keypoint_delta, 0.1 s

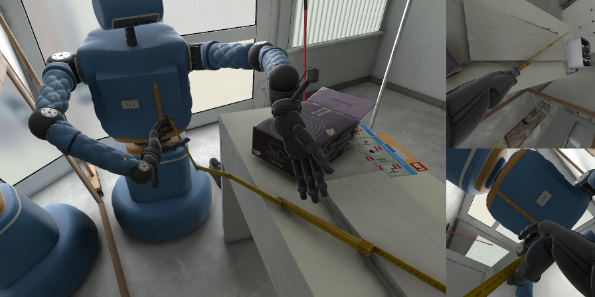R -172 528 866, 78 -5 63, -63 -15 76, 76, tips 14 -1 123, 28 93 125, 6 92 125, -17 97 120. L 123 357 436, -43 22 -87, -62 -77 12, 26, tips 58 -103 74, 33 -140 100, 6 -151 104, -22 -144 97. Camera 1264, -1 57 82, 100 2 0

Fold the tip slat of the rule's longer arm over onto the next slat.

R503495490496508506502494496t502501500i500500500m500500500r500498501 L501500501498496500503503499t500500500i501498497m500499498r500500500
